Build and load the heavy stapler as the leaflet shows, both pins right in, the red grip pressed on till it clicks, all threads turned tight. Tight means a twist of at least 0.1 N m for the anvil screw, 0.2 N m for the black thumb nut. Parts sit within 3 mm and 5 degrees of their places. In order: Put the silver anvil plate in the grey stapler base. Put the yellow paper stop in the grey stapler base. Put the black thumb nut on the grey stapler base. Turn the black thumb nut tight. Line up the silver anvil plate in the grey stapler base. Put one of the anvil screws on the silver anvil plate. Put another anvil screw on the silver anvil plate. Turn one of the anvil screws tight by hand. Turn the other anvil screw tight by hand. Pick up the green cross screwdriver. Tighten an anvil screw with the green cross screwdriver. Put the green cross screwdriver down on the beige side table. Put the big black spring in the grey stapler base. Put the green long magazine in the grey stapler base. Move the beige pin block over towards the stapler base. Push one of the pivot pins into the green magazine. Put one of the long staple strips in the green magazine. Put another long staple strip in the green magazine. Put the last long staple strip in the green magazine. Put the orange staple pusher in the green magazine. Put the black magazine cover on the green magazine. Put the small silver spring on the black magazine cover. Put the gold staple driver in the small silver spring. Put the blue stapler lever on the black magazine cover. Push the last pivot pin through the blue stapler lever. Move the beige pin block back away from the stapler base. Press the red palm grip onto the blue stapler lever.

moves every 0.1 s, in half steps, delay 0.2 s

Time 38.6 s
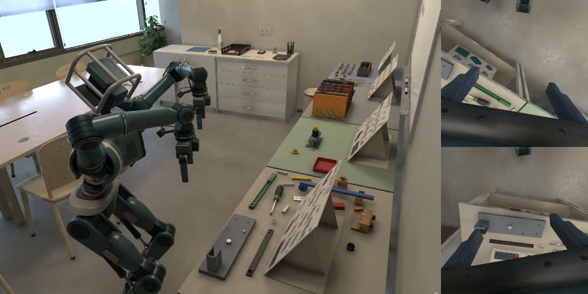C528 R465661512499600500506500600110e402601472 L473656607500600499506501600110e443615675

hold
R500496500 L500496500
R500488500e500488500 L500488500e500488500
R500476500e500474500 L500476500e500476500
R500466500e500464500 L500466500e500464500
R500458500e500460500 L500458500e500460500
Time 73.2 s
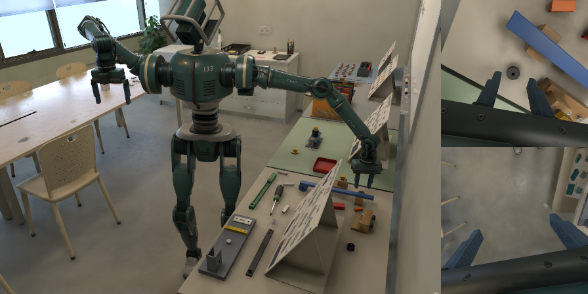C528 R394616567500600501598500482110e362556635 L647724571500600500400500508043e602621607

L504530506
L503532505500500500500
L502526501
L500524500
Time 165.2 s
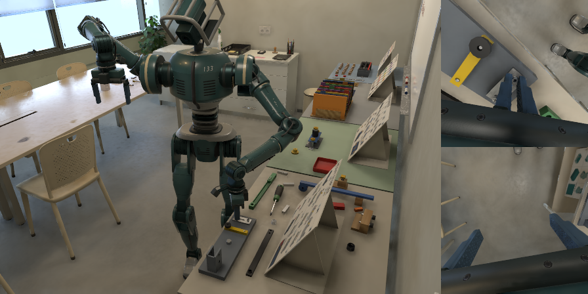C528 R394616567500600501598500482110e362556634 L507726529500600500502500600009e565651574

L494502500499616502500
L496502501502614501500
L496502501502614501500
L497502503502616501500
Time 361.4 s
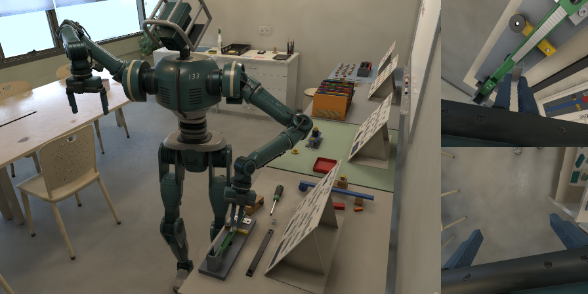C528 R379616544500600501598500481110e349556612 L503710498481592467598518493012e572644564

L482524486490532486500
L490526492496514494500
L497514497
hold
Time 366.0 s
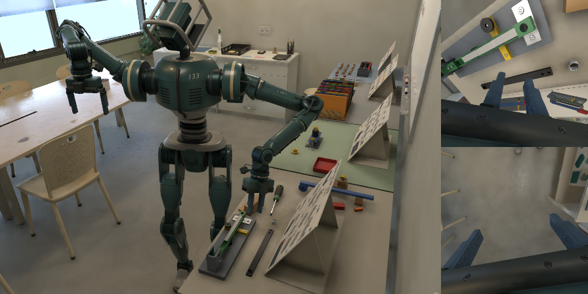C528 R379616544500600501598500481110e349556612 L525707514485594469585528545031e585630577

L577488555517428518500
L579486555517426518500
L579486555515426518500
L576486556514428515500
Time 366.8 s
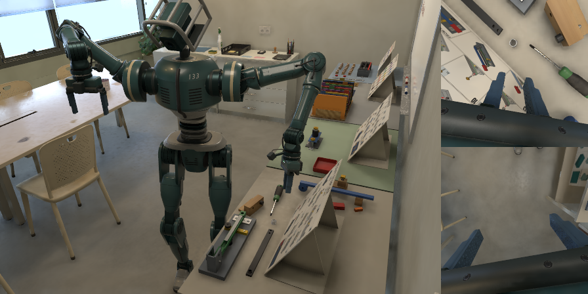C528 R379616544500600501598500481110e349556612 L560701539489597477487522597031e589592594

L572486551513426513500
L569486548513426511500
L566486543513426511500
L561486539511426510500
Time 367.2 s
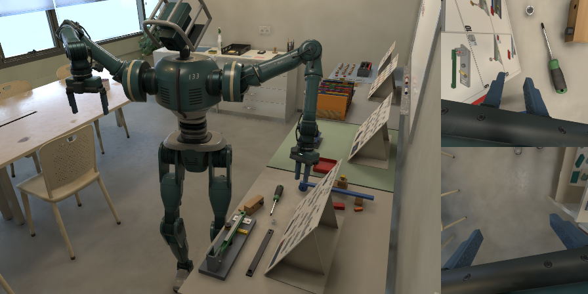C528 R379616544500600501598500481110e349557612 L576698550491598481434508575031e586582601

L561484539512426508500
L567480539510430508500
L574474539508434507500
L582464533509434505500
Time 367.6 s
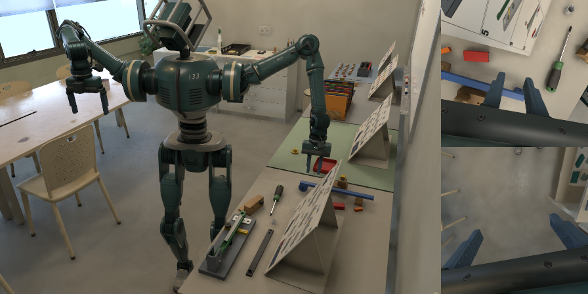C528 R379616544500600501598500481110e349557612 L588695558493599485406498534031e584577607

L587458524511430506500
L583472504511426506500
L573496484509426505500
L557518472510426503500
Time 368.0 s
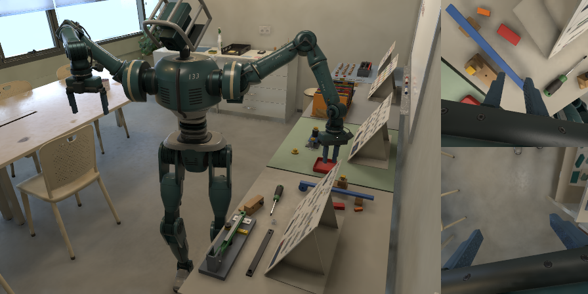C528 R379616544500600501598500481110e349557612 L609687566495599489404492475031e582575612

L546534469510426501500
L542550463508424501500e521554444
L540562456506424500500
L541574452507426498500
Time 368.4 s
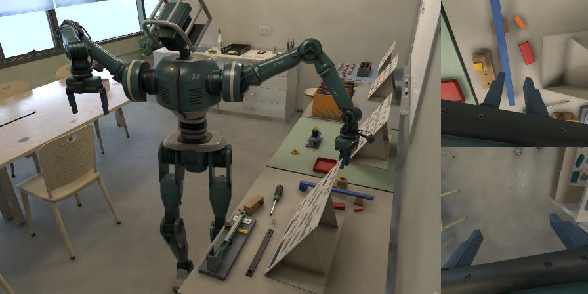C528 R379616544500600501598500481110e349557612 L621692560497600494433493426031e585580601

L540580448507426498500
L539582445507424498500
L537580451505430497500
L527568469503454497500
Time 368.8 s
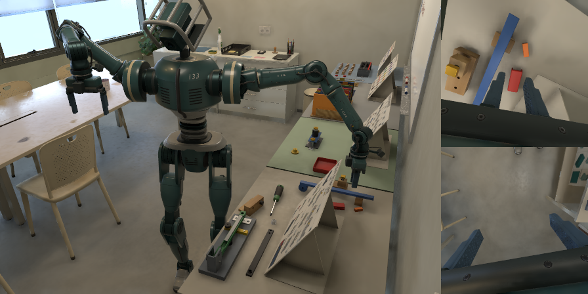C528 R379616544500600501598500481110e349556612 L629708549498600498485498401031e589599589

L514552483501478496500
L504528493
hold
L501500498
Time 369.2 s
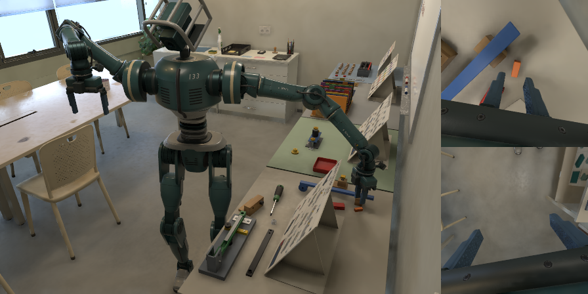C528 R379616544500600501598500481110e349556612 L634722544499600500516500401031e589622585

hold
hold
hold
L503514499498498499500
L503530499
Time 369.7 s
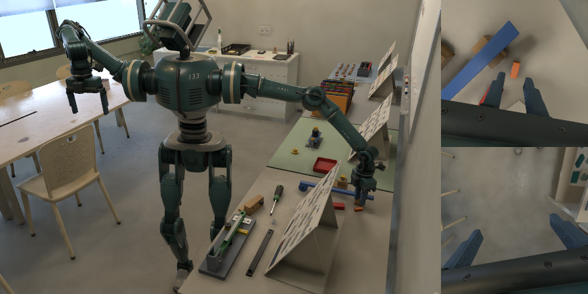C528 R379616544500600501598500481110e349556612 L634722543500600500515500401031e588624585

L501534498499500502500
L503528499
L502524501
L500520500
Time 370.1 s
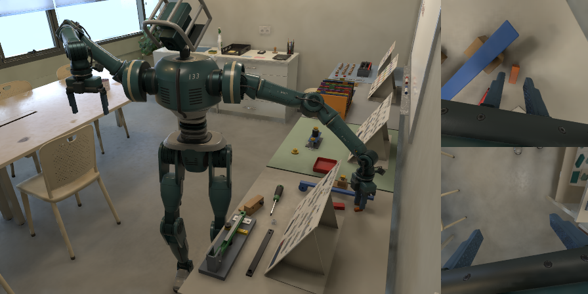C528 R379616544500600501598500481110e349556612 L635728543500600499516499401031e587629584

L500512500
hold
hold
L500500500500500500476
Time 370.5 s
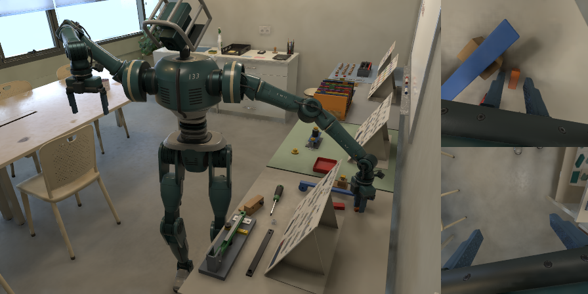C528 R379616544500600501598500481110e349556612 L634731543499600499516499401031e585635582

hold
hold
hold
hold
hold
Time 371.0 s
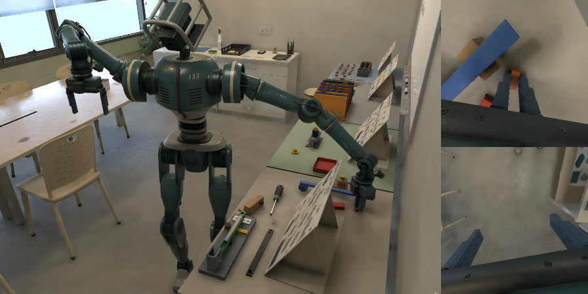C528 R379616544500600501598500481110e349556612 L635731543500600499516499401015e585635582

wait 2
L496474492500502500500
L492446480497504501500
L481426460497510503500
L469416439496518505500
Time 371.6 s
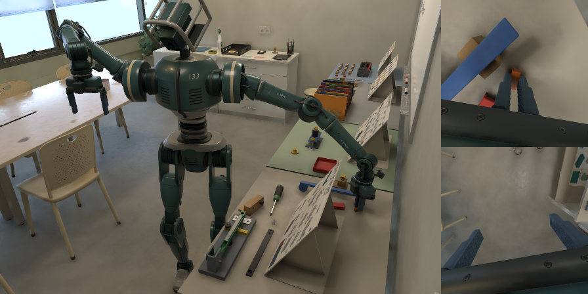C528 R380616544500600501598500481110e349556612 L634729542500600499516499401012e586632583

L465408426494520504500
L466408424494520504500
L465408426494520504500
L465408426494520504500
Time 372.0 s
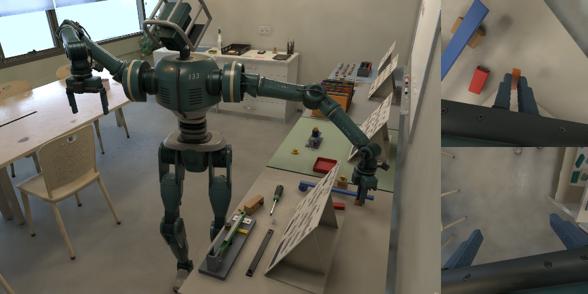C528 R379616544500600501598500481110e349556612 L629711530497600496504496400012e589620584

L465410426492520504500
L463410425492520504500
L460412424493522502500
L453416424493522502500
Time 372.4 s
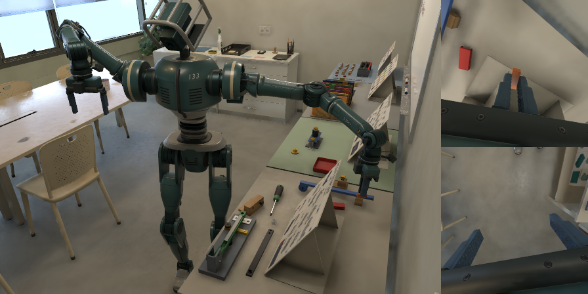C528 R379616544500600501598500481110e349556612 L621691513493599492489491401012e588618581

L444420425492524504500
L433426428492524504500
L421436432496516501500
L413446438501508496500
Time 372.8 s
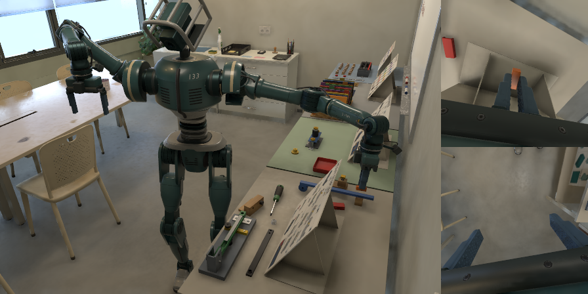C528 R379616544500600501598500481110e349556612 L611671497489599488472486405012e584621571

L402460445506506496500
L393474453506506496500
L387490461506504496500
L384504469505504497500e472510470
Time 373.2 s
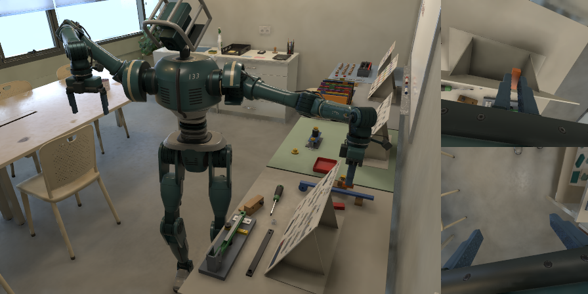C528 R379616544500600501598500481110e349556612 L592659483490599489464486408012e577621559

L383518479503504497500e477512474
L385530486503510497500
L389542493503534497500
L395550499500558494500
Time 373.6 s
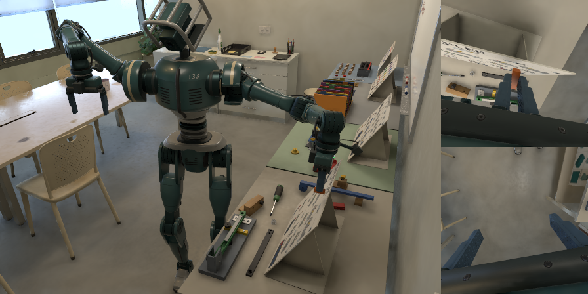C528 R379616544500600501598500481110e349556612 L566659476493600493460491409012e571623553

L397558506500570494500
L400566511499572496500
L403572515499570496500
L406574518501566496500
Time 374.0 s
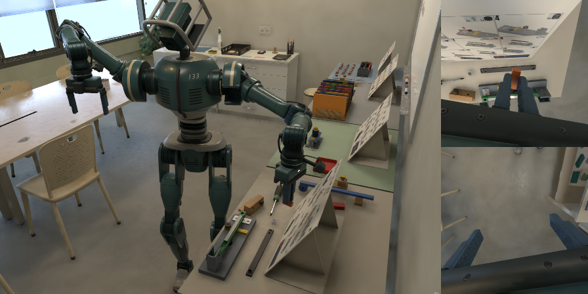C528 R379616544500600501598500481110e349556612 L542670475496600496429494430012e566629549

L408576518501564496500
L408578518501564496500
L407578520501566498500
L410576519501564498500
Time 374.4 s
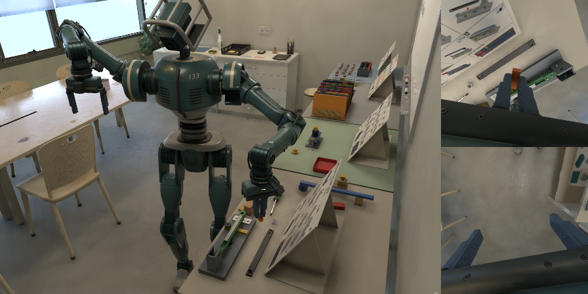C528 R379616544500600501598500481110e349556612 L521686479498600498403497475012e559636546

L412574518501562496500
L419574518501558496500
L448564512501538498500
L477550505500516500500
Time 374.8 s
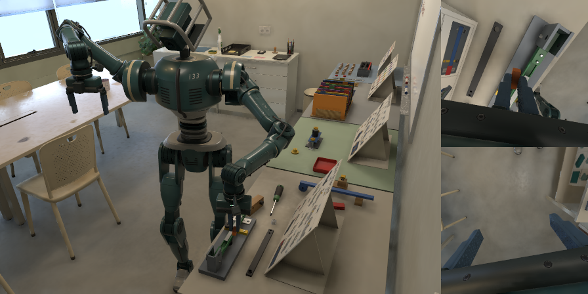C528 R379616544500600501598500481110e349556612 L501703483500600500403500524012e548643542

L496528501
hold
hold
hold
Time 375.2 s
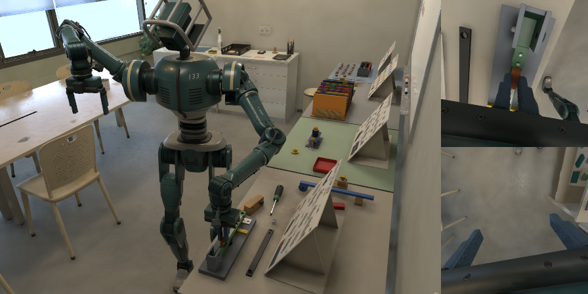C528 R379616544500600501598500481110e349556612 L494714485501600500409501541012e542647541

L500500500498500499500
L499500502489498494500
L499502504478496489500
L499502504475498488500
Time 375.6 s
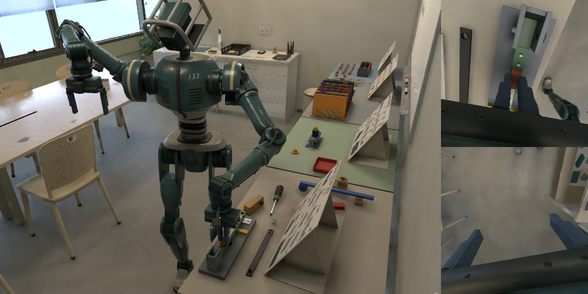C528 R379616544500600501598500481110e349556612 L494714485501600498409502541012e542647541

L499502504475498488500
L499502502476498490500
L499504502483498494500
L499506502492498498500
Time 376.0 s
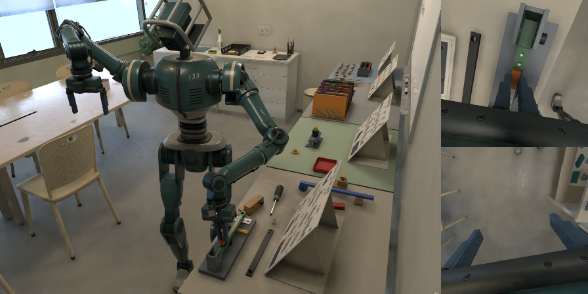C528 R379616544500600501598500481110e349556612 L493715485511597480409518537012e545648543

L501508503
L503506505
L504504508
L502502507503500499500
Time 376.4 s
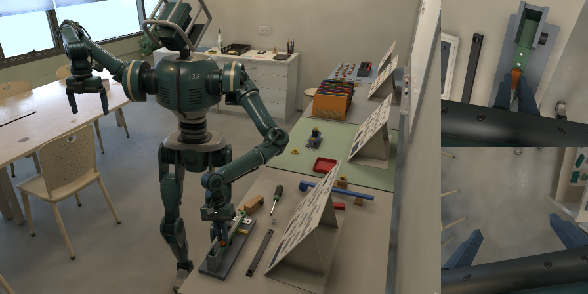C528 R379616544500600501598500481110e349556612 L493716486513596474409522535012e546649544

L501504503510500495500
L500506500518500491500
L498506499523500488500
L498506499522500490500
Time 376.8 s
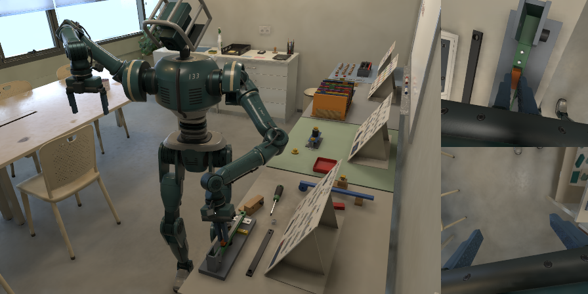C528 R379616544500600501598500481110e349556612 L494717486515597479409522536012e545649544

L498504499515500494500
L498502499509500499500
L498502499506500506500
L500502500506500513500
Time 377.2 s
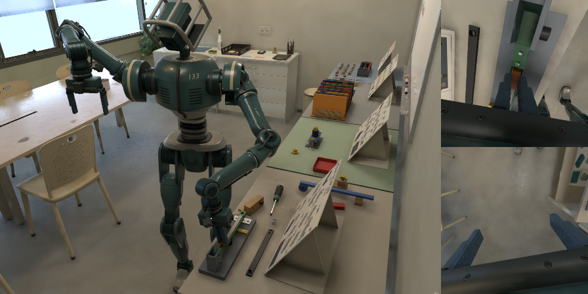C528 R379616544500600501598500481110e349556612 L493718486521597491411523539012e537649540

L502504501508500515500
L501504498508500515500
L501504498506500515500
L503502499504500514500
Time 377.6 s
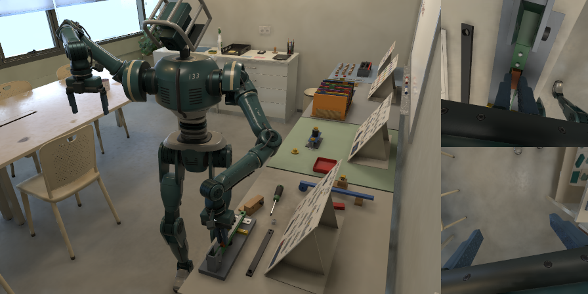C528 R379616544500600501598500481110e349556612 L493718486512599497409512540012e538649540

L503502499504500514500
L501504498505500512500
L499504497504500506500
L497502497
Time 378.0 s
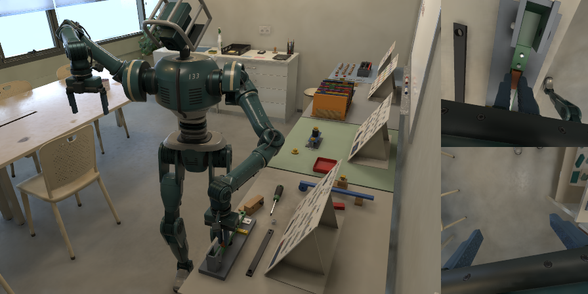C528 R379616544500600501598500481110e349556612 L494719486501600501408501540012e541649542

L497500497
hold
hold
L500500500500500500510
hold
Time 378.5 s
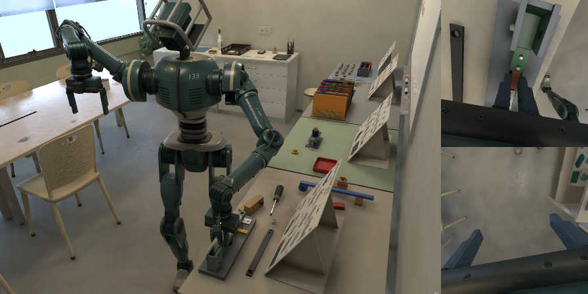C528 R379616544500600501598500481110e349556612 L493720485500600502408499540012e540649541

hold
hold
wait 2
L513480500495502503517
L532464500487502506500
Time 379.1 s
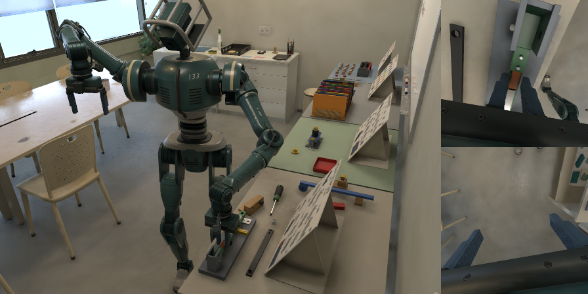C528 R379616544500600501598500481110e349556612 L493719485500600502408499540022e540649541

L570482500475502513500
L603510500463502517500
L620520501458502520500
L611520502458502520500
